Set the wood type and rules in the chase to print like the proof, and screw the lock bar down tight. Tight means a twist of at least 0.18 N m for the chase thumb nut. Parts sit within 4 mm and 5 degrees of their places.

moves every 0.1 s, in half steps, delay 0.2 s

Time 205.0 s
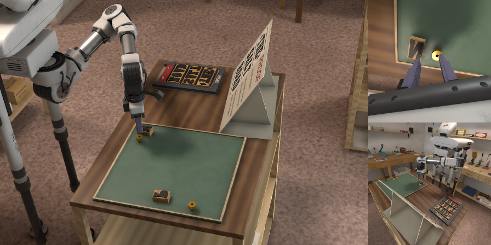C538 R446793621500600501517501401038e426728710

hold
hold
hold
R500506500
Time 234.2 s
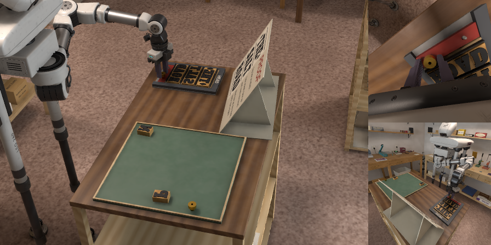C538 R463799717500600500559499581031e375731730

hold
hold
hold
hold
hold
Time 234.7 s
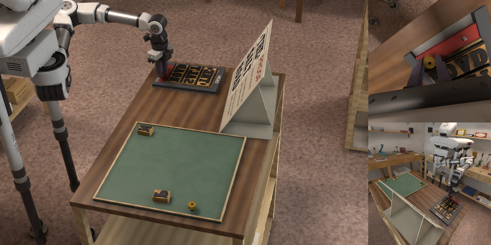C538 R463799717500600501558499581024e375731730

hold
R500500500500500500490
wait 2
R500500500501544502500
R500500500501588502500
R500500500501604502500e500530509
R500500500500604500500
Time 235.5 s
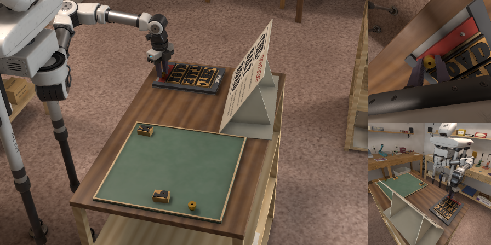C538 R463799717500600501575500566023e375732731

R500500500500604500500
R500500500501600502500
R498500501501576502500
R498500501500550500500
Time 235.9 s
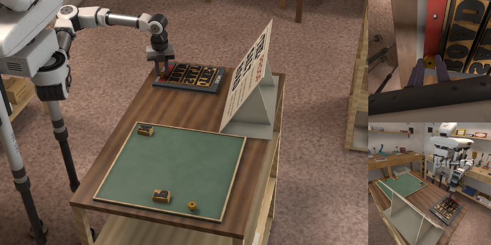C538 R464799717500600500600500495023e375738732

R498500501500536500500
R498500501500534500500
R498500501500534500500
R498500501500540500500
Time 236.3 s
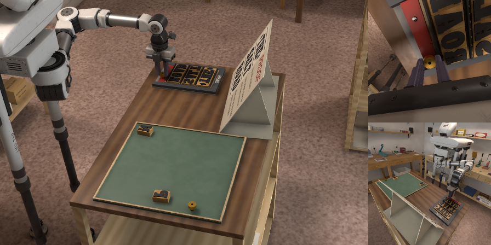C538 R464799717500600500592500461023e375740733

R498500501501564502500
R498500501503588501500
R498500501503600501500
R498500501501604502500
